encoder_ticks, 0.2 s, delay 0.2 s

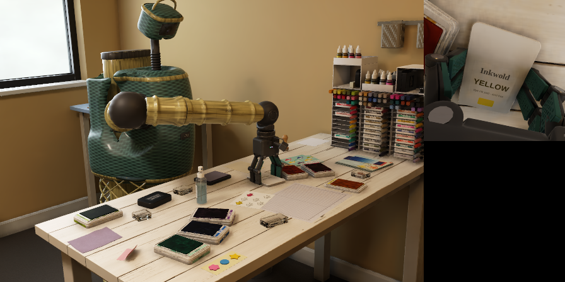R joints 106 42 75 112 -80 -82 85, 679 -120 13, -1 1 -100, -31 -95 0, 83. Torso joints 412. Base. Camera 1506 -1471 542, -60 76 -24, 79 61 -3
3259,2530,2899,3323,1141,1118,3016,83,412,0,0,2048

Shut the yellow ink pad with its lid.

3272,2528,2907,3314,1158,1106,3010,72,412,0,0,2048
